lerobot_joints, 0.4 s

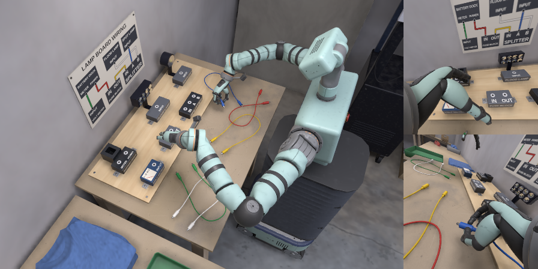R joints 61 43 -47 104 102 -73 35, 464 -17 937, -30 25 -92, 61 80 2, 3, tips 15 27 91, 16 47 93, 6 37 55. L joints 35 95 -15 116 94 -61 94, 518 332 1080, 23 -52 -82, -91 -41 0, 81, tips 13 10 103, 18 -89 104, 3 -89 105. Torso joints 232. Base. Camera 91 931 2120, 26 -51 -82, -89 -45 0
{"right_j1.pos": 60.9, "right_j2.pos": 43.5, "right_j3.pos": -46.8, "right_j4.pos": 103.5, "right_j5.pos": 102.5, "right_j6.pos": -72.5, "right_j7.pos": 35.4, "right_grip.pos": 3, "right_thumb_x.pos": 15.0, "right_thumb_y.pos": 26.6, "right_thumb_z.pos": 91.0, "right_index_x.pos": 15.9, "right_index_y.pos": 46.7, "right_index_z.pos": 92.7, "right_middle_x.pos": 5.7, "right_middle_y.pos": 36.9, "right_middle_z.pos": 54.9, "left_j1.pos": 34.6, "left_j2.pos": 94.7, "left_j3.pos": -15.0, "left_j4.pos": 116.2, "left_j5.pos": 94.4, "left_j6.pos": -60.6, "left_j7.pos": 94.1, "left_grip.pos": 100, "left_thumb_x.pos": 12.7, "left_thumb_y.pos": 10.3, "left_thumb_z.pos": 103.3, "left_index_x.pos": 17.8, "left_index_y.pos": -89.0, "left_index_z.pos": 104.3, "left_middle_x.pos": 3.4, "left_middle_y.pos": -89.5, "left_middle_z.pos": 105.3, "t1.pos": 231.7, "forward.pos": 0.0, "left.pos": 0.0, "turn_left.pos": 0.0}

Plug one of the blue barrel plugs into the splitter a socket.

{"right_j1.pos": 70.2, "right_j2.pos": 43.6, "right_j3.pos": -50.0, "right_j4.pos": 107.5, "right_j5.pos": 93.4, "right_j6.pos": -78.3, "right_j7.pos": 41.9, "right_grip.pos": 0, "right_thumb_x.pos": 16.2, "right_thumb_y.pos": 42.8, "right_thumb_z.pos": 81.7, "right_index_x.pos": 18.9, "right_index_y.pos": 30.8, "right_index_z.pos": 80.7, "right_middle_x.pos": 5.7, "right_middle_y.pos": 37.4, "right_middle_z.pos": 53.3, "left_j1.pos": 34.6, "left_j2.pos": 94.7, "left_j3.pos": -15.0, "left_j4.pos": 116.1, "left_j5.pos": 94.4, "left_j6.pos": -60.6, "left_j7.pos": 94.1, "left_grip.pos": 100, "left_thumb_x.pos": 12.7, "left_thumb_y.pos": 10.2, "left_thumb_z.pos": 103.3, "left_index_x.pos": 17.8, "left_index_y.pos": -89.0, "left_index_z.pos": 104.3, "left_middle_x.pos": 3.4, "left_middle_y.pos": -89.4, "left_middle_z.pos": 105.3, "t1.pos": 231.7, "forward.pos": -0.1, "left.pos": 0.1, "turn_left.pos": 0.0}
